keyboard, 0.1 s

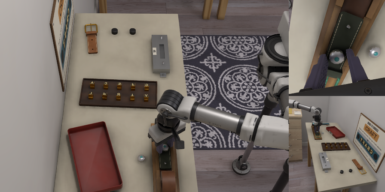R 100 1163 735, 0 100 1, -83 0 -56, 32. Camera 1990, 2 78 63, 100 -3 0

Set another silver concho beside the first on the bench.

> e12
